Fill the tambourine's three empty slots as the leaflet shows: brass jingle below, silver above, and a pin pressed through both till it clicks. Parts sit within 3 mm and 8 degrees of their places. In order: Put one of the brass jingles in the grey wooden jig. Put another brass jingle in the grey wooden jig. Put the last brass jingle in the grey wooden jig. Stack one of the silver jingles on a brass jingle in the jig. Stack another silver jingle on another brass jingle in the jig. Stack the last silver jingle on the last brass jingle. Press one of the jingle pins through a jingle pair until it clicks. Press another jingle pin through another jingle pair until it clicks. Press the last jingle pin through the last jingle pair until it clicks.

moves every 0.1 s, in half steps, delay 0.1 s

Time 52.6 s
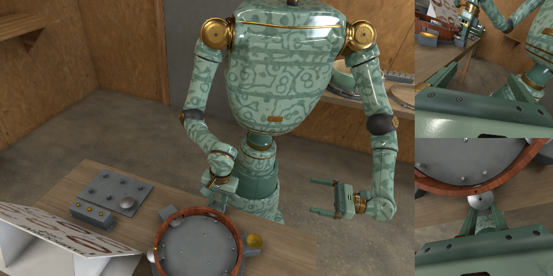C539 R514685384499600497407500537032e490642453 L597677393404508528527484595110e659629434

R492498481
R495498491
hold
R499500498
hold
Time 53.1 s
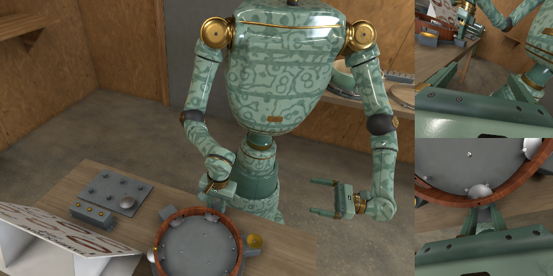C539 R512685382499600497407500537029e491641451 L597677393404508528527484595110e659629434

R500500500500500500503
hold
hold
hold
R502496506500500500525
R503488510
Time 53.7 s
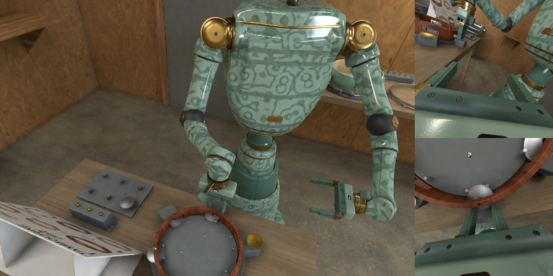C539 R513685382499600497407500537047e491641451 L597677393404508528527484595110e659629434

R502464509498500501500
R495438504497502502500
R470428501492504503500
R443432502489506506500
R417456504488508507500e434484516
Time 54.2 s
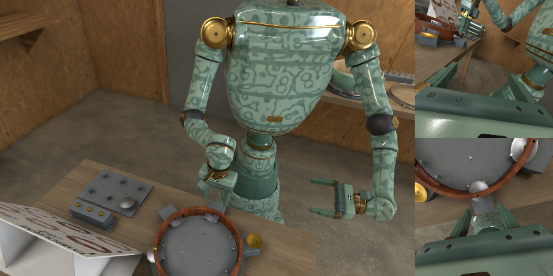C539 R509672383497600492408500539057e488640452 L597677393404507528527484595110e659629434

R400478505486510508500e425482531
R392492505485510510500e434486542
R391498504485510510500e443486547
R394500504485510510500e447484549
R394500504483510508500e450482549
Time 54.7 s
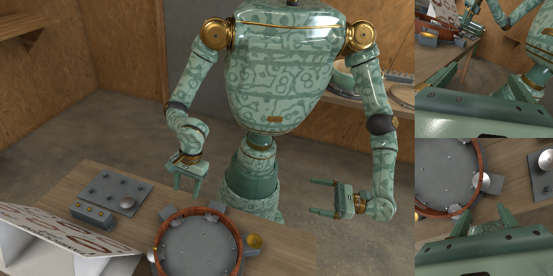C539 R482668384488597480412499547057e470636463 L597677393404508528527484595110e659629434

R392502505482510509500e453480550
R394504504483510511500e460480549
R397514504485508510500e467480546
R397524504485508510500e475484543
R402532505485510510500e481488538
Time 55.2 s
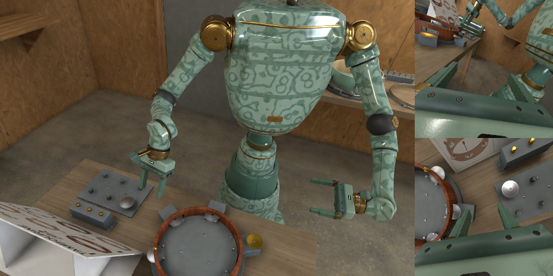C539 R454670385478592467416499554057e460631475 L597677393404508528527484595110e659629434

R412538505486510508500e488492530
R436532502489506506500e495496519
R458524502492504503500
R481512502
hold
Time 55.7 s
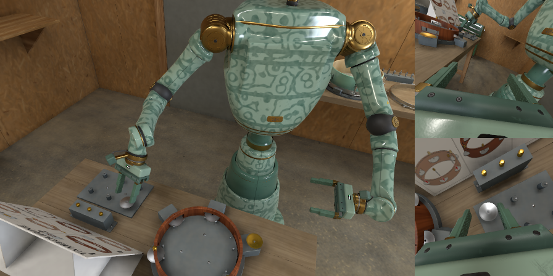C539 R436677386471587460419500559057e458630479 L597677393404508528527484595110e659629434

R501500502
hold
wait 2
R500522500
R498544501
R500540503
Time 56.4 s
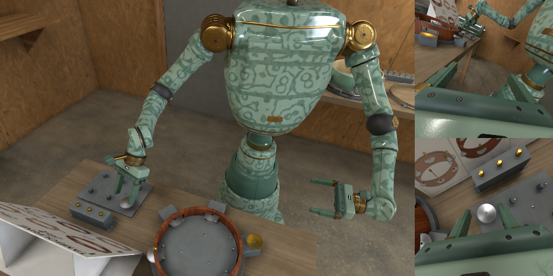C539 R435681386471587460419500559057e459630479 L597677393404508528527484595110e659629434

R501522502
hold
R500500500
hold
hold
R500500500500500500485
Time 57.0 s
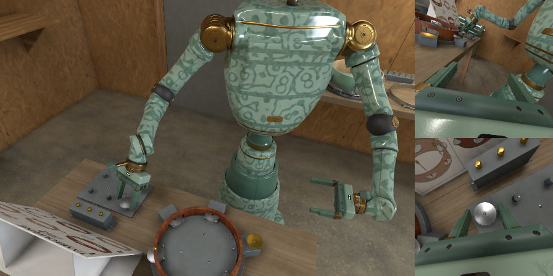C539 R435686386471587460419500559057e460631479 L597677393404508528527484595110e659629434

hold
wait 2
R500498500
R500494500500500500492
R500484500
R500472503
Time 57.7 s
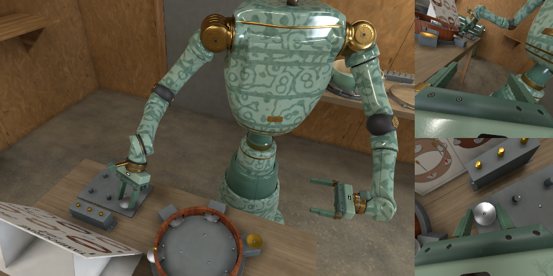C539 R435685386471587460419500559047e459631479 L597677393404508528527484595110e659629434

R507452499500496500500e491492505
R521430494500486500500e485486504
R545428486500480500500e485486497
R574448478500476500500e495496484
R596470470500476500500e510510474
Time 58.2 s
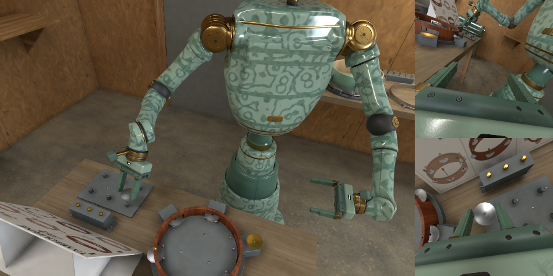C539 R442670384475587457414500550047e457628479 L597677394404508528527484595110e659629434

R604486467500478500500e521518466
R605494466500480500500e530522461
R605498466500480500500e536522459
R605498466499480498500e538522458
R607498467499480498500e541522455
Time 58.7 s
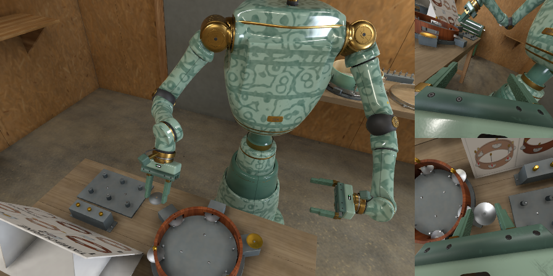C539 R470668375483587453405499532047e465634469 L597677393404508528527484595110e659629434

R607500467500480500500e544520456
R605498466500480500500e547516453
R607498467499480498500e550514453
R605498469499480498500e551512455
R604498467500480500500e553508454
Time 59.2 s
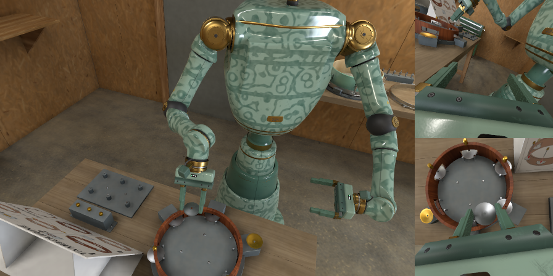C539 R496668366492587451401500516047e475638458 L597677393404508528527484595110e659629434

R604498467500480500500e554504453
R605502469500480500500e555500454
R605508469499480498500e554498455
R602512468499480498500e552494457
R598518469499480498500e552492459
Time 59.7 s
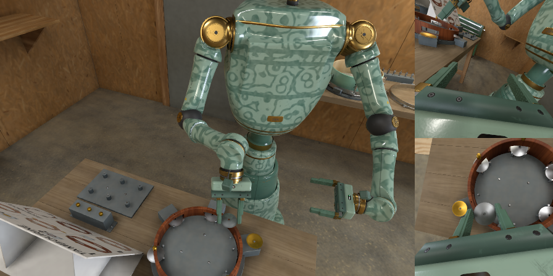C539 R526669356502587451400500496047e493638443 L597677393404508528527484595110e659629434

R584518475499484498500
R558516483499490498500
R531510491500494500500
R512504499
R503500500
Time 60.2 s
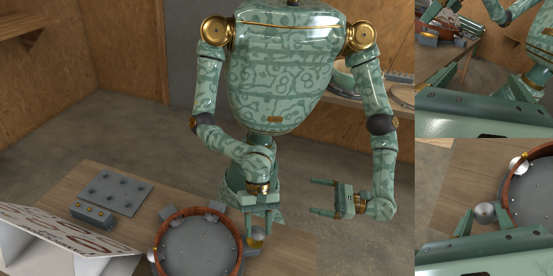C539 R543673351507587451401499485047e500636437 L597677393404508528527484595110e659629434

hold
hold
R496518501
R496536501
R496540501
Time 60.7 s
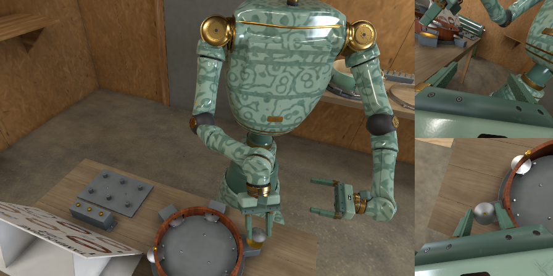C539 R543677351507587451401500485047e500636438 L597677393404508528527484595110e659629434

R494534499
R496524501
R497514500
R498508501
hold
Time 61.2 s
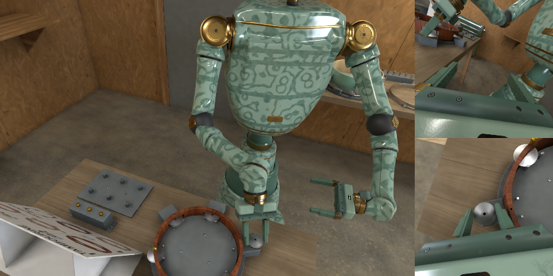C539 R542683351507587451401500485047e499637438 L597677393404508528527484595110e659629434

hold
hold
hold
R500498500499500498510
hold
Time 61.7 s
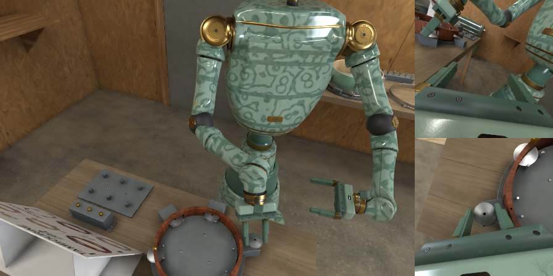C539 R542683351507587451401500485057e499637438 L597677393404508528527484595110e659629434

R500498500500500500500
R501490502507500502500
R511482504514500502500
R543484512522500503500
R575494518529500505500
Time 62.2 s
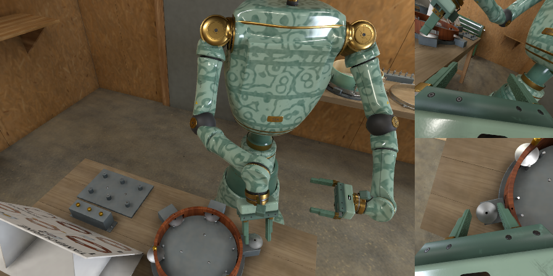C539 R545681352507591459401500485057e504635435 L597677393404508528527484595110e659629434

R580502518533500507500
R564510516535500506500
R531518511526500505500
R501520504515500503500
R474512500
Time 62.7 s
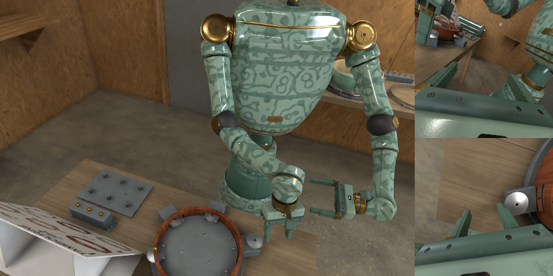C539 R558684355502599484401500485057e520627426 L597677393404508528527484595110e659629434

R458504495502500499500
R448500492
R445500492
R458500495
R474500495
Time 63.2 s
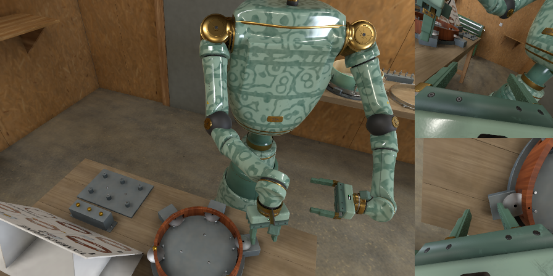C539 R546685353503599484401500485057e512628426 L597677393404508528527484595110e659629434

R488498497
hold
hold
hold
R504496502500500500475
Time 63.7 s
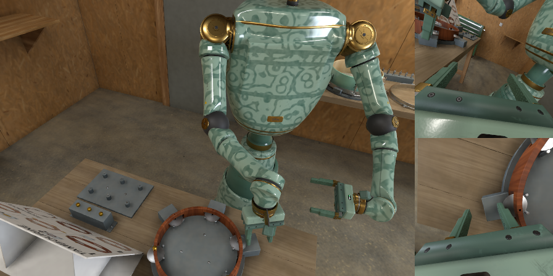C539 R545685353503599484401500485057e511628426 L597677393404508528527484595110e659629434

R508488504e512502503
R507460502
R497432502498504501500
R468424507496510501500
R434432513494514502500
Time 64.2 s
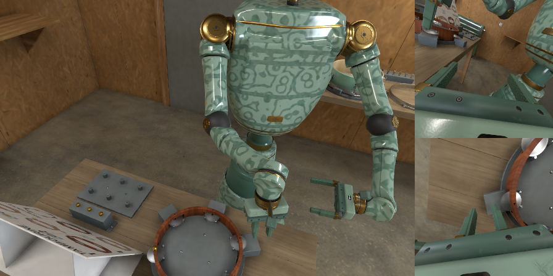C539 R543673353502598482401500489032e511629427 L597677393404507528527484595110e659629434

R407458517494516502500
R392482518494516502500
R387496517494518502500e441522538
R385498519494518502500e441518538
R385500519492518503500e438514538
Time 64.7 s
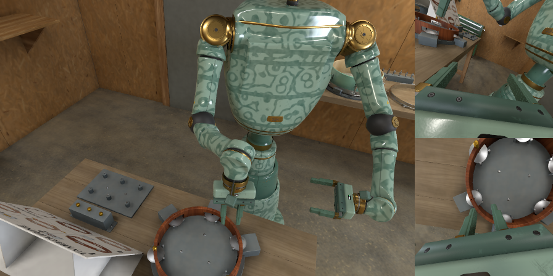C539 R515667358497597476400498504032e497635437 L597677393404508528527484595110e659629434

R386500520492516503500e437508539
R388500519494516502500e438502538
R387500517494518502500e440498537
R387500517492518503500e441496538
R388500519492518503500e445494540
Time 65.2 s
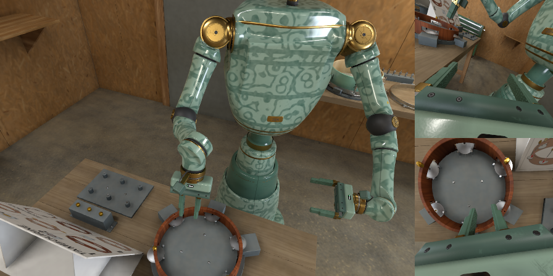C539 R485667363491595470402497520032e480636447 L597677393404508528527484595110e659629434

R388500519492516503500e448490538
R386500520494516502500e450488537
R386500520493518501500e453486534
R387500517491518502500e457484533
R388500519492518503500e459482529
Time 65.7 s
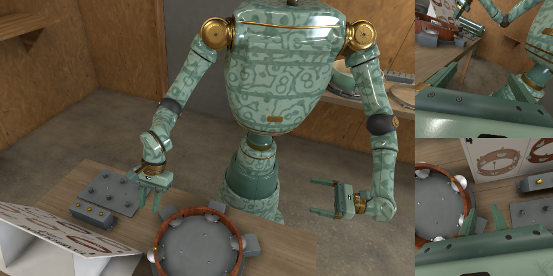C539 R454667368484593466407497536032e467632457 L597677393404508528527484595110e659629434

R388500519492518503500e463482527
R388500519492516503500e466482521
R388500519492516503500e471480518
R388502519491518502500e473480514
R388506519491518502500e475480507
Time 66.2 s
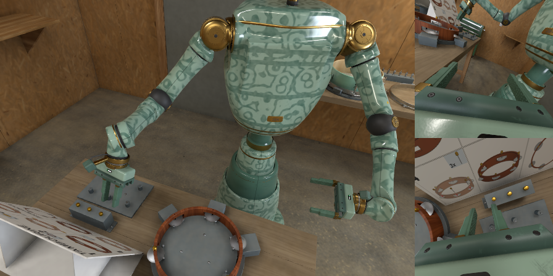C539 R424667373477590463414499550032e458627462 L597677393404508528527484595110e659629434

R390510518492518503500e477480500
R397512517492516503500e481480495
R421512513494512502500
R449508509497508502500
R477504506
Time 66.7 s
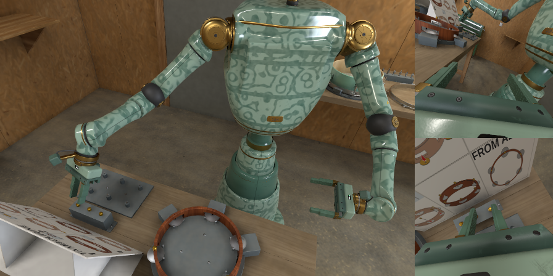C539 R400670378471587461420500561032e453622461 L597677393404508528527484595110e659629434

R494502502
R500500500
hold
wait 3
R503498500
hold
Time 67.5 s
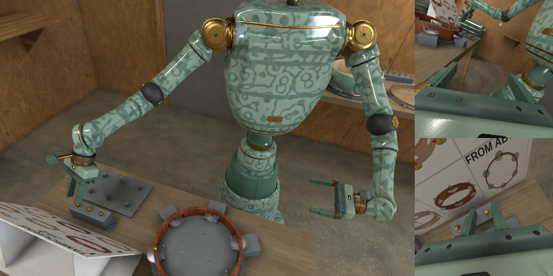C539 R400670378470587461421500561032e453622461 L597677393404508528527484595110e659629434

hold
R500500500
hold
R498512501
R497532502
R497540502
R498534501
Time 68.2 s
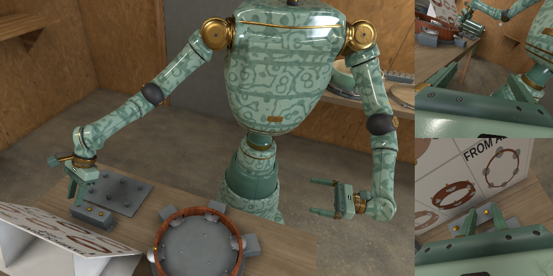C539 R399675378470587461421500561032e454623460 L597677393404508528527484595110e659629434

R501520502
R501508502
hold
hold
R501500502500500500468
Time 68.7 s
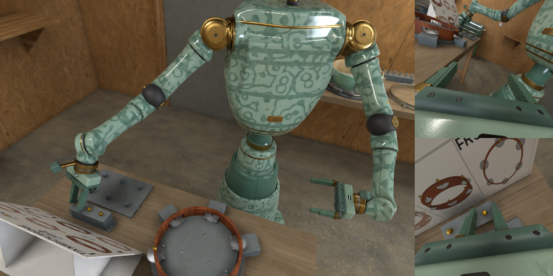C539 R399679378470587461421500561032e455623460 L597677393404508528527484595110e659629434

hold
hold
R500498500
R500494500
R500478500
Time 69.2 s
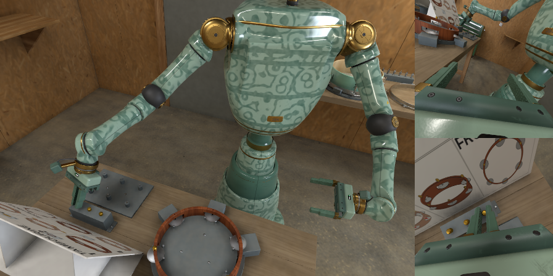C539 R399679378470587461421500561010e455623460 L597677393404508528527484595110e659629434

R498460501
R498440501e491494507
R503428500e489490509
R520430500500494500500e490492513
R542438498500484500500e495498519
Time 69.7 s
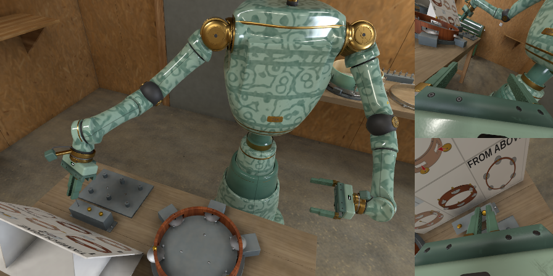C539 R400665378470587461420500560010e452622462 L597677393404508528527484595110e659629434

R573460496500480500500
R596480493502478499500
R609494491502478499500
R612498491500478497500e521526514
R612500491499478498500e526526510
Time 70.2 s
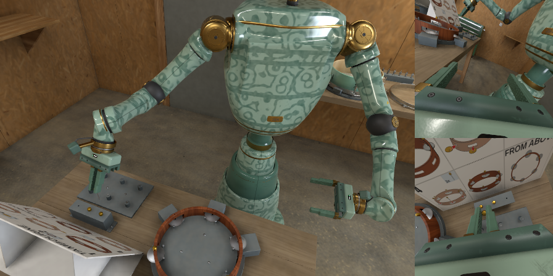C539 R425657376478587456410499543010e455625468 L597677393404508528527484595110e659629434

R612502491499478498500e525522506
R612500491500478500500e523520500
R613502493502478499500e522520496
R612504491500478497500e524520492
R612508491499478498500e527520489
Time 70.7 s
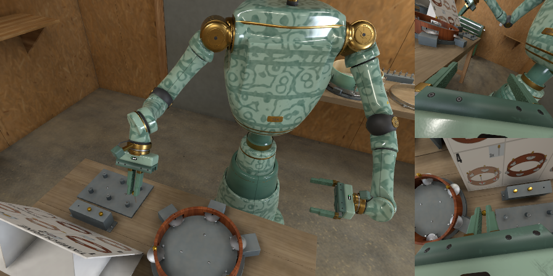C539 R455658373488587452403500525010e461631468 L597677393404508528527484595110e659629434

R609512491500480500500e531520488
R601512492500482500500e532518485
R576510494502484499500e524514489
R549508497500490497500
R524504499499496498500
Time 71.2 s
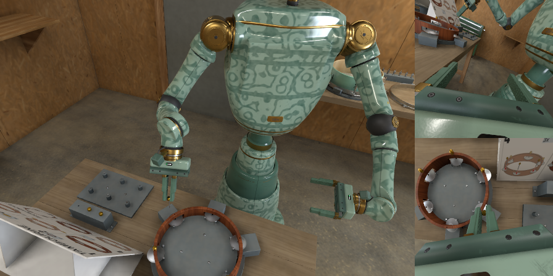C539 R478661371495587451400500510010e468635465 L597677393404508528527484595110e659629434

R508502501500498500500
hold
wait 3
R498498501
hold
R498500501
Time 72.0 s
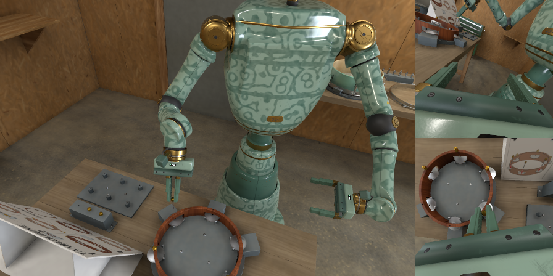C539 R478661371496587451400500509010e468635465 L597677393404508528527484595110e659629434

hold
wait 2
R503502490
R506506482
R506508488
R502510496
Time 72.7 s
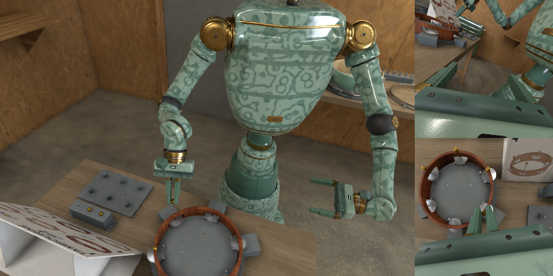C539 R479662369496587452400500509010e469636463 L597677393404508528527484595110e659629434

R500512500
R498514501
R500518500
R500524500
R501524502e509508508
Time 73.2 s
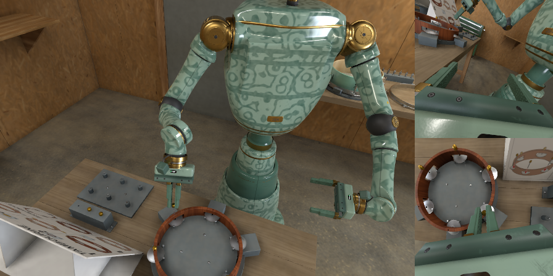C539 R479667368496587451400500509010e470636464 L597677393404508528527484595110e659629434

R500522503e509508508
hold
R500508500500500500500
hold
hold
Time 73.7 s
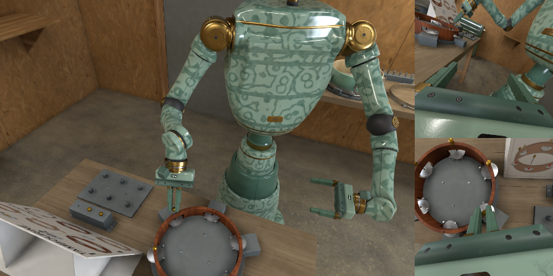C539 R479670369496587451400500509010e471637465 L597677393404508528527484595110e659629434

R500500500500500500511
hold
R500500500
hold
R500498503503500500500
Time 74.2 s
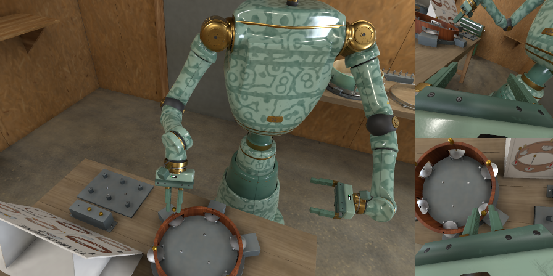C539 R479671369496587451400500509021e471637465 L597677393404508528527484595110e659629434

R501492504517500499500
R499486506530500497500
R499486506538500496500
R501488507539500498500
R501490504524500499500
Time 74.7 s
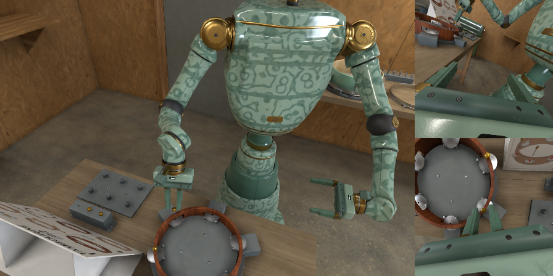C539 R479668370498597475400500509021e471634453 L597677393404508528527484595110e659629434

hold
hold
R501498502502500499500
hold
R500500500
